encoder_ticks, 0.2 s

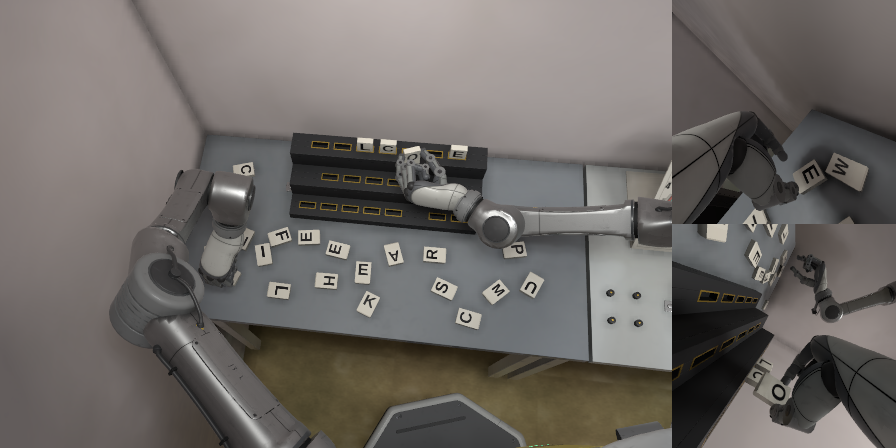R joints 58 44 -87 96 -54 -34 44, 705 -15 1037, 99 4 -13, -4 100 3, 16, tips 15 28 134, 16 73 135, 7 49 68, -11 47 60. L joints 86 52 -126 63 -68 83 -20, 588 422 917, 0 -2 -100, 80 -60 2, 19, tips 15 -26 134, 16 -76 136, 7 -47 80, -11 -44 71. Torso joints 812. Base. Camera 198 185 2088, 35 -1 -94, -19 -98 -6
2711,2551,1058,3140,1437,1660,2544,16,15,28,134,16,73,135,7,49,68,-11,47,60,3026,2643,617,2770,1279,2991,1821,19,15,-26,134,16,-76,136,7,-47,80,-11,-44,71,812,0,0,2048

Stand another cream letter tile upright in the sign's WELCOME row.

2705,2463,1039,3090,1532,1458,2417,1,15,47,129,19,54,130,7,48,68,-11,47,60,3027,2631,611,2766,1271,2997,1829,19,15,-27,134,16,-76,136,7,-47,80,-11,-43,72,814,0,0,2048
